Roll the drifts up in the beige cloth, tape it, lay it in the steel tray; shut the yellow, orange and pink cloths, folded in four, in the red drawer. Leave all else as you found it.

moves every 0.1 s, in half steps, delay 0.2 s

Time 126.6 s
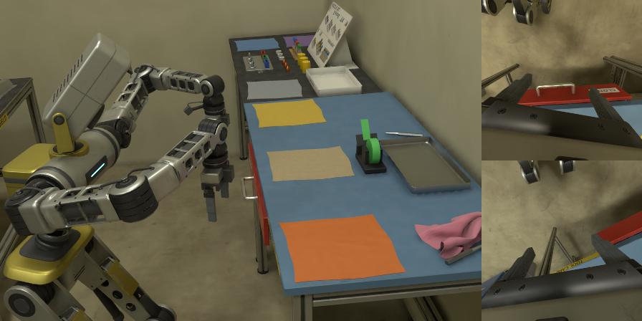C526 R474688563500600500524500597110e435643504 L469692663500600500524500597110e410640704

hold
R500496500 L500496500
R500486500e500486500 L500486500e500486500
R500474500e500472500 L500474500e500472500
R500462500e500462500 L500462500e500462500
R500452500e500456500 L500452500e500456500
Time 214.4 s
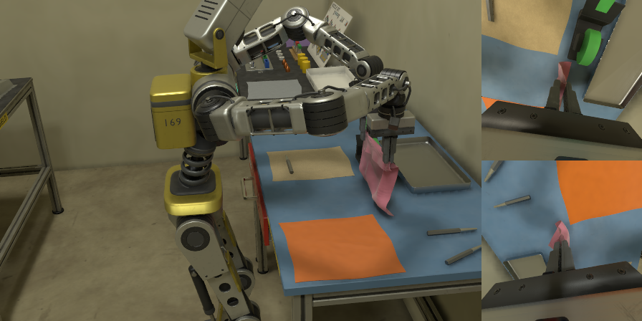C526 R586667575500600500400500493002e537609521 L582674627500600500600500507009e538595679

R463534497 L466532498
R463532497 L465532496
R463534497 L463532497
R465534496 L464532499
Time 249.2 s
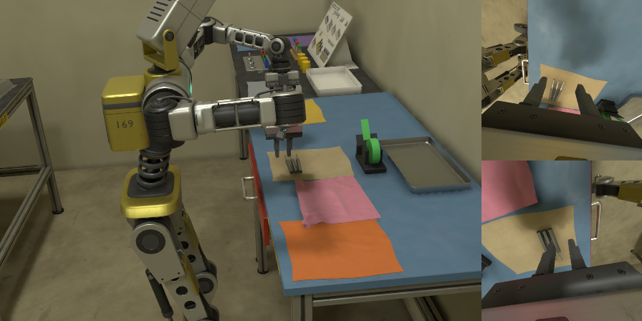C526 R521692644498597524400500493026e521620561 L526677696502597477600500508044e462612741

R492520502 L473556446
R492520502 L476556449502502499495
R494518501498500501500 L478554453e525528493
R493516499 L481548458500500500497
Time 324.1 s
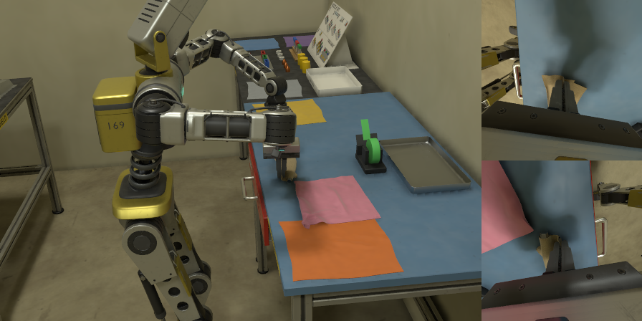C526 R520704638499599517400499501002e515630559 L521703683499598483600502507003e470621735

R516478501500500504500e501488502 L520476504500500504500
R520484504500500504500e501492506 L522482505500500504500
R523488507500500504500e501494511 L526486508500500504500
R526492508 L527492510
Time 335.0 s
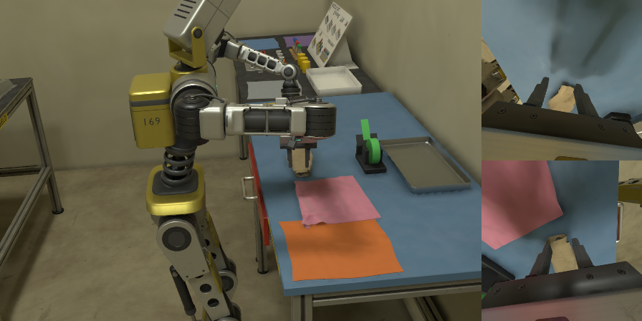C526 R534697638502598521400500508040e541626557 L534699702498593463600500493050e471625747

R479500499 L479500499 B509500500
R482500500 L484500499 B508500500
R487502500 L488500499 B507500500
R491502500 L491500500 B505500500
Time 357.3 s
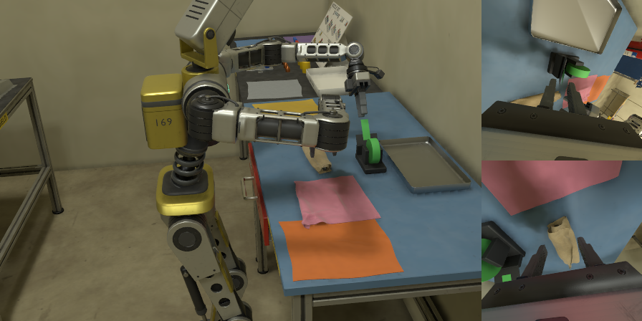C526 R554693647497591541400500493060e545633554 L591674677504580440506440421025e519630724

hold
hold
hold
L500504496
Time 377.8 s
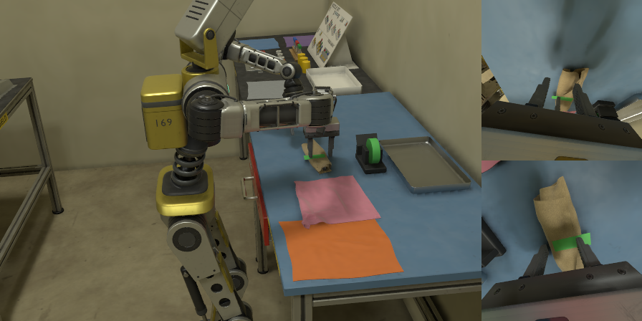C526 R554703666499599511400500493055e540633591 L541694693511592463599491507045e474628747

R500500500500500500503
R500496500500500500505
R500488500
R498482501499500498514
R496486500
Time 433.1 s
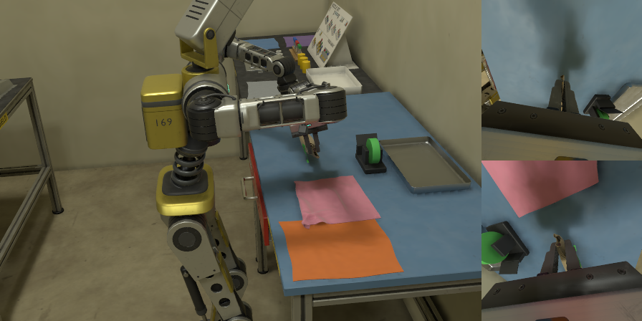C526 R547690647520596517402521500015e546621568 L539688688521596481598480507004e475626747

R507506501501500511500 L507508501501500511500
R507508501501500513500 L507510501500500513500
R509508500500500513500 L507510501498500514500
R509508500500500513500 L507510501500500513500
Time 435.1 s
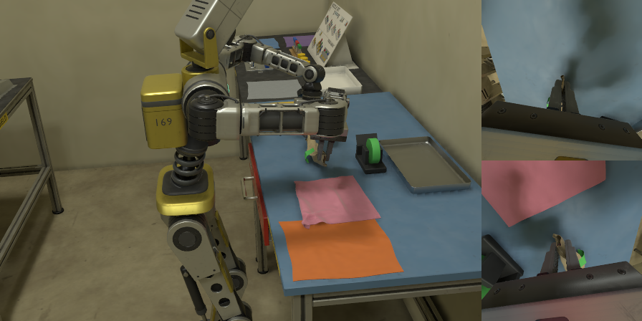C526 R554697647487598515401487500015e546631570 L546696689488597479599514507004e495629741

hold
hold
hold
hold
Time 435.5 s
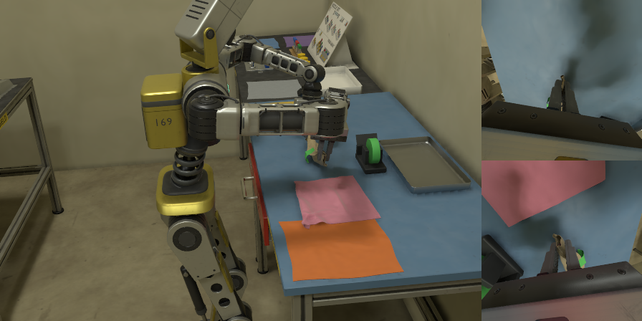C526 R554697648486598515401486500015e546631570 L546696689488597479599514507004e495629741

hold
hold
hold
hold
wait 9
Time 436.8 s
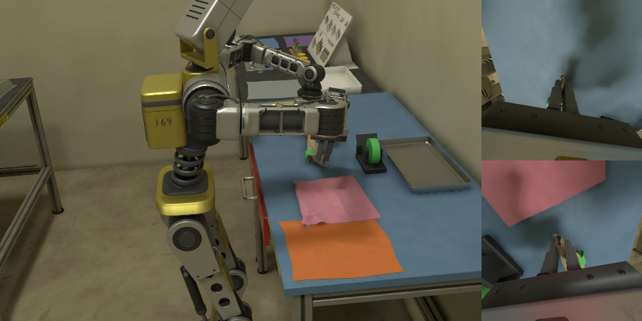C526 R554697648486598515401486500015e546631570 L546696689488597479599514507004e495629741

hold
hold
hold
hold
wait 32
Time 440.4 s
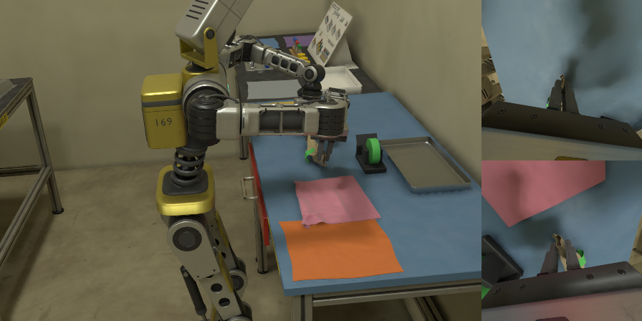C526 R554697648486598515401486500015e546631570 L546696689488597479599514507004e495629741

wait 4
R502502499 L500504500
R504508500499500498500 L503508501499500498500
R504512500500500496500 L504514503
R504514500 L504516503501500497500
R504514500501500497500 L504518503500500496500
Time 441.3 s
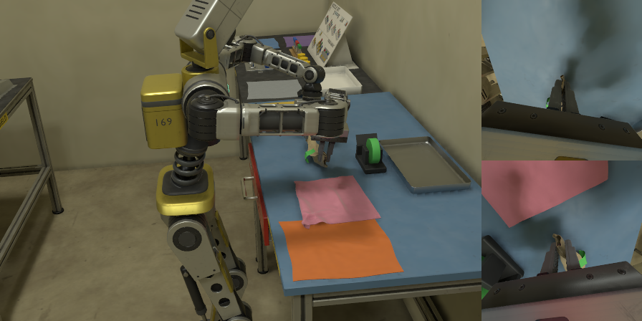C526 R555699648487598515401487500015e546632570 L547698689489597479599513507004e495630741

R504514500500500496500 L505518502500500496500
R503514501500500496500 L504516503500500496500
R503514501500500496500 L503516501
R503514501 L501516502501500497500
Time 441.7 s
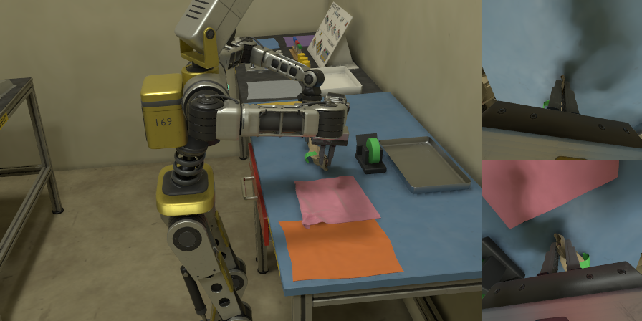C526 R556702648490598515401490500015e545633571 L548702690492597479599510507004e495631741

R502514499500500496500 L504516503501500497500
R502512499 L504512503500500496500
R502510499 L501510502
hold
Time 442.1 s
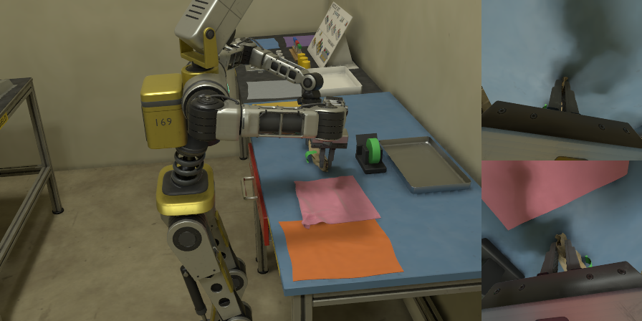C526 R556704648493598516400493500015e545634571 L548704690494598479599507507004e495632741

hold
hold
R499510498499500498510 L501506502500500500510
R501510497499500498504 L501506502500500500508
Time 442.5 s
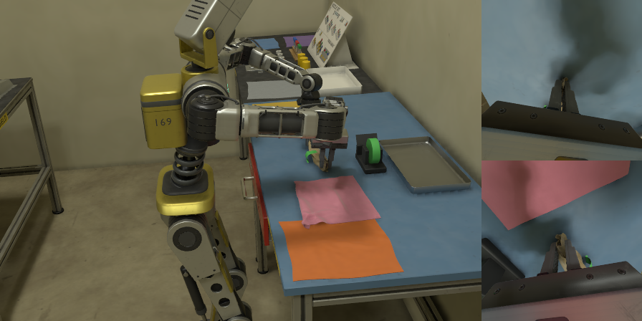C526 R556704648492598516400492500015e545634571 L548705690495598479600507507004e494632741

hold
R501508497497500499497 L500500500
hold
R502510499
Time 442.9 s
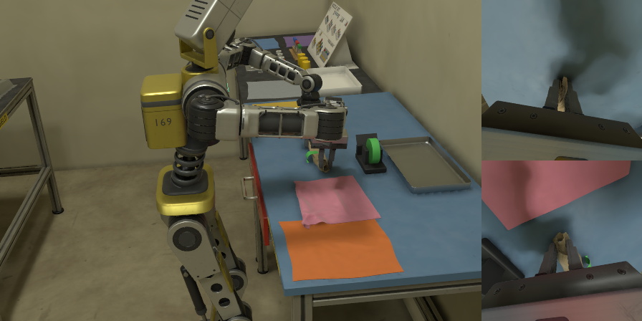C526 R556704648493598516400493500016e545634570 L548705690495598479600507507012e494632741

R502510499498502501512 L502502499501500502512
hold
hold
hold
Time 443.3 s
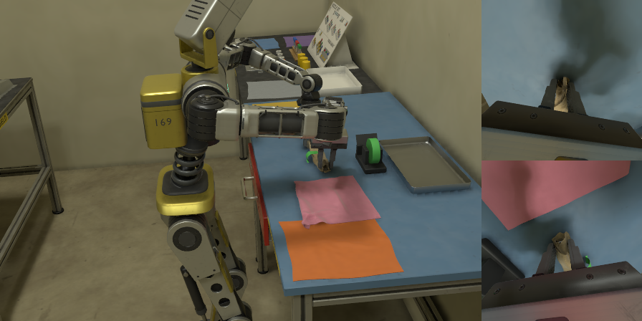C526 R556704648493598516400493500029e545634570 L548705690494598480600507507024e495632741

hold
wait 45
R499508498497500499512 L500502500500500500514
hold
hold
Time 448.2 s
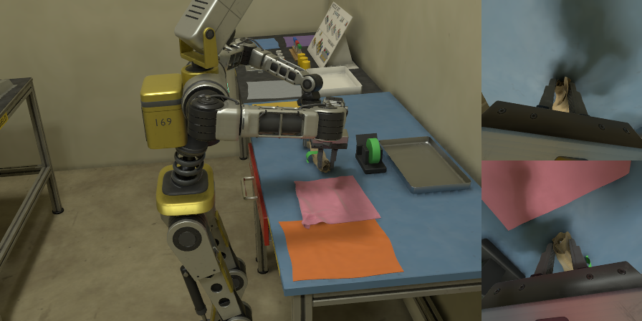C526 R556704648493598516400493500028e545634570 L548705690494598479600507507024e495632741

L501502502
hold
hold
hold
R499498498500498500503 L501492502500500500503
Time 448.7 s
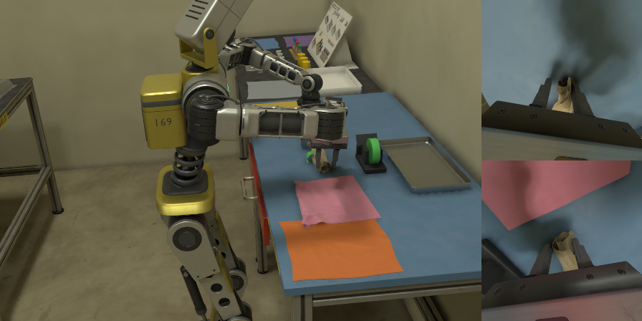C526 R556705648493599515400493501040e545634571 L548705690494598479600507507038e494632741

R498490496500498500508 L500484504500500500508
R501476497 L501474506
R501466497499502498505 L501466506500500500506
R501466497502500499500 L499466507497500499500
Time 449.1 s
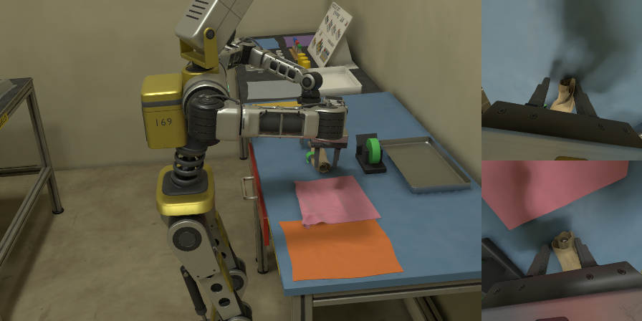C526 R556703647493599515400493500048e545634570 L548703691494598479600507507046e494631741

R499472498504498498506e502480486 L498474510494500496506
R495480503507498497500e502484486 L498484514489500492500
R490486507513498494505 L497494517483500488505
R490490507516496492500 L494500516481500487500
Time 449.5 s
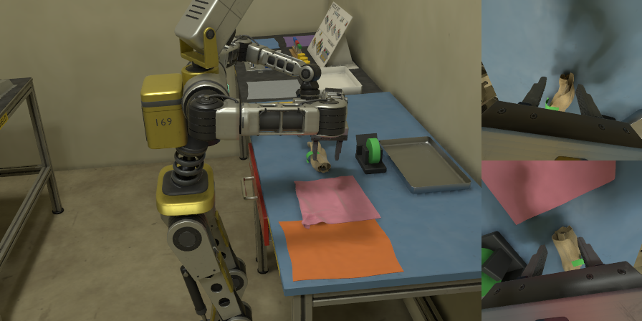C526 R556696647495598518400495499059e546629567 L548696693498597475600504507058e489629744

R491492509516496492505 L496498515481502487506
R491492509516496492500 L497498517480502485500
R489490510516496492505 L497498517480500485505
R490490507516496492500 L495498518481500487500
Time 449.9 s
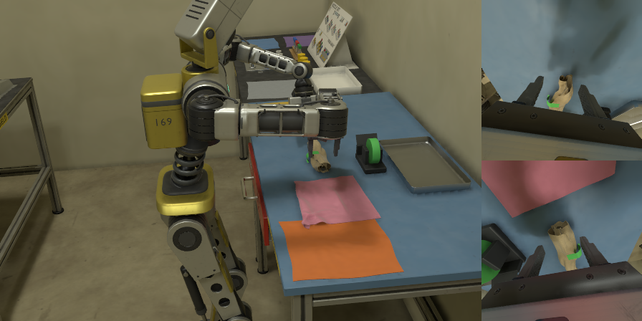C526 R554694649499596528400500496069e546629563 L547696696506593463600496506069e482629746

R492490506514496493500 L496498515484500490500
R494494505511496495500 L499498512488500493500
R495496504507498497500 L499500507490500493500
hold
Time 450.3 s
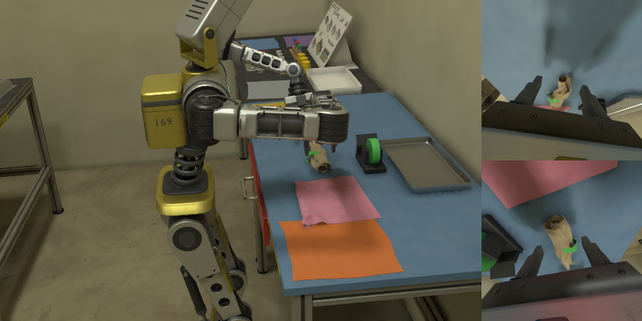C526 R552692650503592540400506493074e546630557 L546695700514586451599488507074e473628748

R500498500500500500503 L498500501497500499503
hold
hold
hold
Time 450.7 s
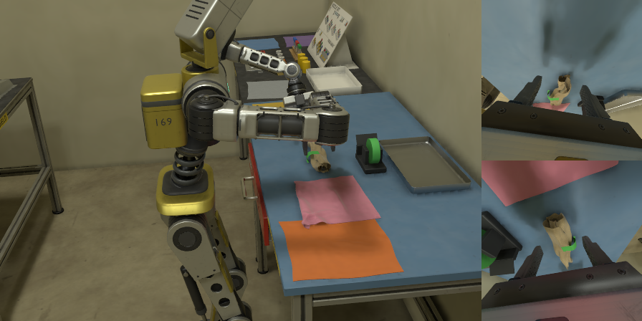C526 R552691650504591541400507493077e546630557 L546695700516584448599486507077e471628748

hold
R500504509496500502500
R499508516490500502500
R499510522481500502500
R501510526477500502503
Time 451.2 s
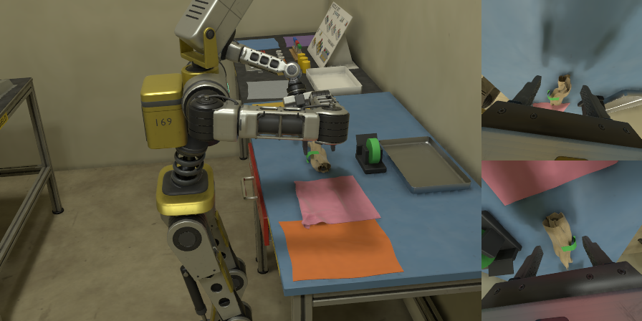C526 R551692652503593538400506493077e546630560 L546695700516584448599486507077e471628748

R500510529477502502500
R500512529477502502504
R500512529477500502500
R500510529479500503500
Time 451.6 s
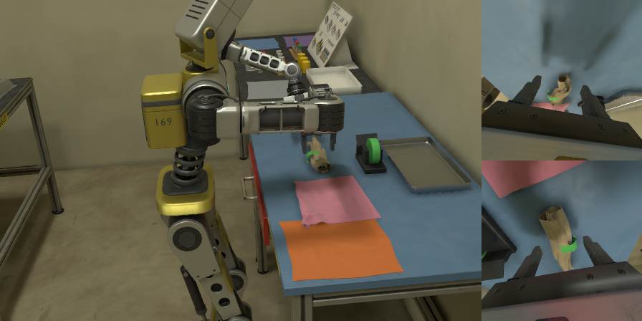C526 R551694657501597523400503493083e546629571 L546695700516584448599486507077e471628748

R498514525483502501500
R499520521487500501500
R499526516494500501500
R501530511e491512519
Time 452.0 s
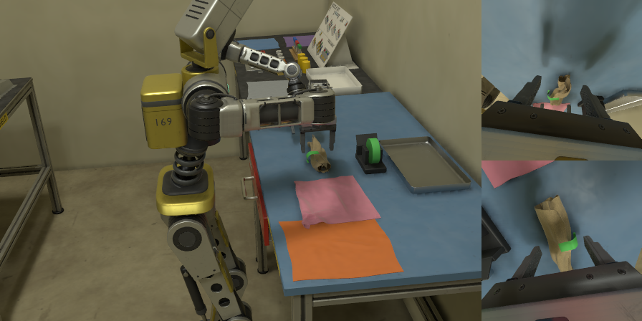C526 R551698663499600508400500493083e542630589 L546695700516584448599486507077e471628748

R500532504e495510509
R500530500500500500500
R500524500
R500516500
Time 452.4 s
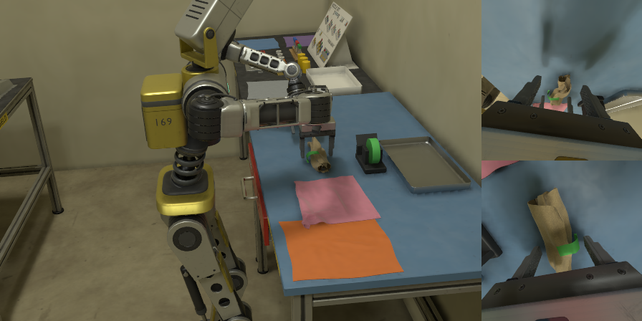C526 R551704665499600507400500493083e540632591 L546695700516584448599486507077e471628748

R500508500
hold
hold
hold
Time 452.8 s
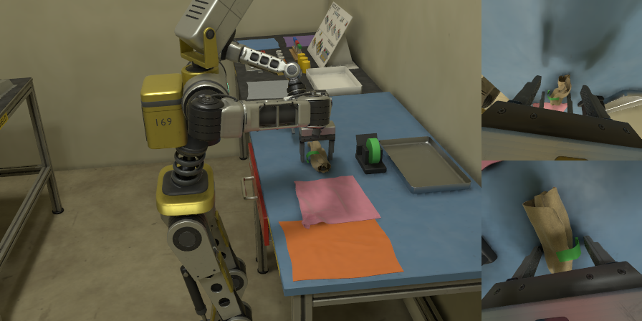C526 R551707665499600507400500493083e540634592 L546695700516584448599486507077e471628748

R498500501500500500492
R498500501500500500482
R496500500
R496500500500500500491
R496500500
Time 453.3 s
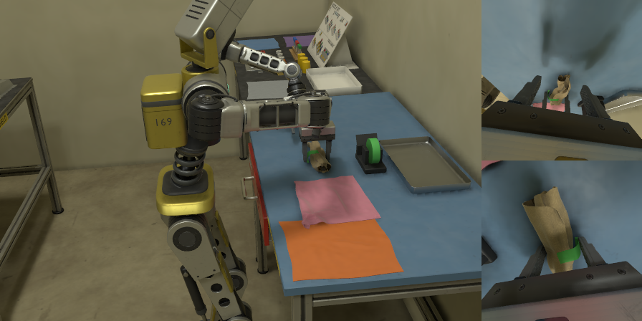C526 R551707665499600507400500493065e540634592 L546695700516584448599486507077e471628748

R493500499500500500492
R493500499
R493500499500500500491
R491500500
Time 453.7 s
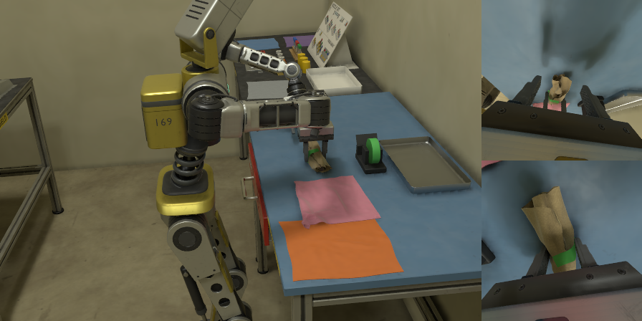C526 R550707665499600507400500493048e540634592 L546695700516584448599486507077e471628748

R491500500500500500492
R491500500
R493500499500500500494
R491500500
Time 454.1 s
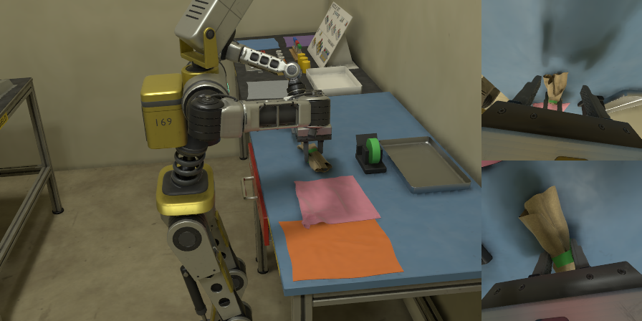C526 R548706665500600507400500493033e540634591 L546695700516584448599486507077e471628748

R493500499
hold
R497500499
R497500499500500500492
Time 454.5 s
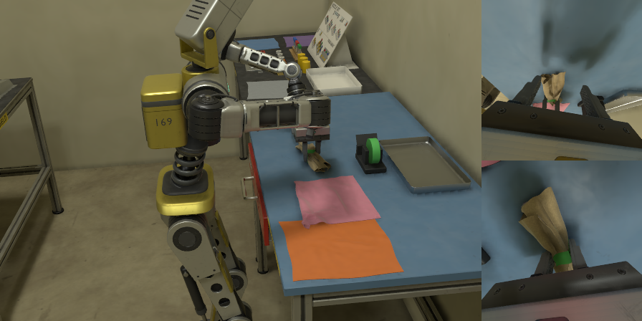C526 R547706664500600507400500493028e540634591 L546695700516584448599486507077e471628748

hold
R500502500
R500502500499500503490
R500502500499500503490
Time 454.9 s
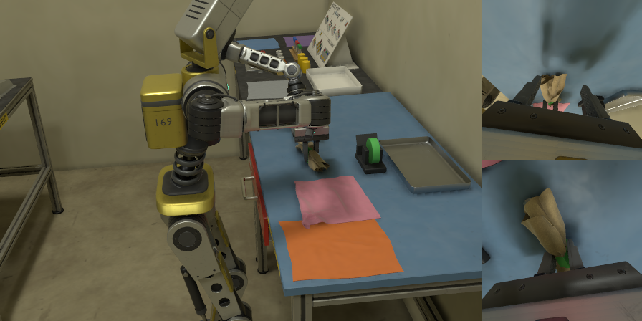C526 R546706664500600507400501493021e540633591 L546695700516584448599486507077e471628748

R500502500500500500500
hold
hold
R500502500500500500508
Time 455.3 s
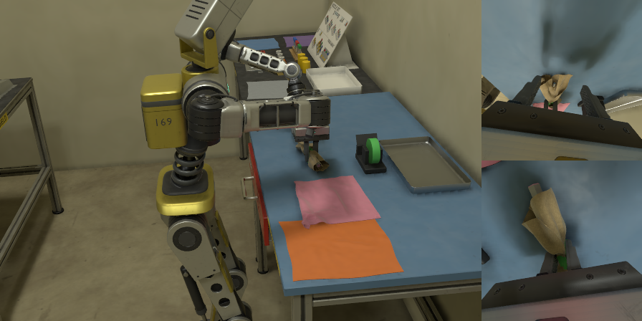C526 R546706664500600507400500493016e540634591 L546695700516584448599486507077e471628748

R500502500500500500490
hold
hold
hold
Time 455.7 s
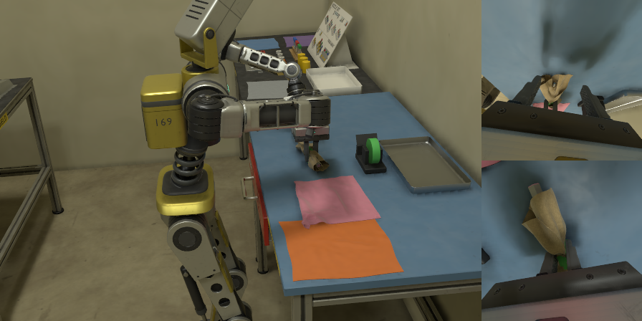C526 R546706664500600507400500493015e540634591 L546695700516584448599486507077e471628748

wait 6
R500500500
R500496500
R500492500
R500488500
R502486499
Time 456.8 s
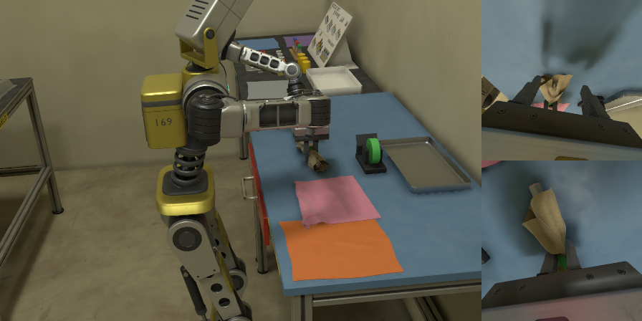C526 R546706664500600507400500493015e540634591 L546695700516584448599486507077e471628748

R502486499
R500486500
R500488500
R500488500
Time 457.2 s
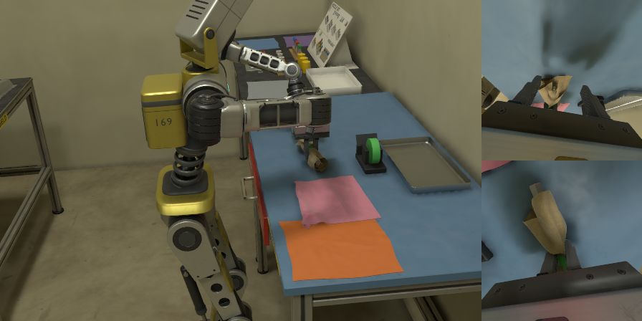C526 R546703664500600507400500493015e541632590 L546695700516584448599486507077e471628748

R500488500
R500490500
R500492500
hold
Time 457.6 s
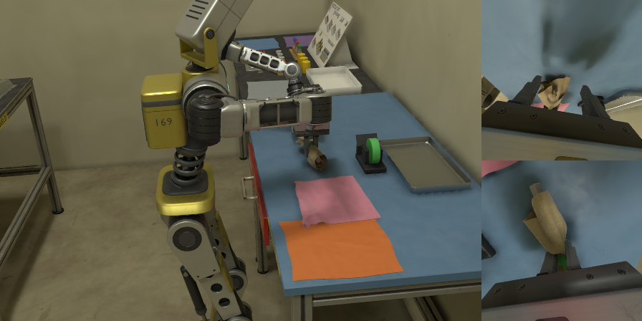C526 R546701664500600507400500493015e541631590 L546695700516584448599486507077e471628748

hold
hold
R496498500501500506500 L496500502501500502500
R489496501499502512500 L494498505
R484496499499504516500 L491498509499500503500
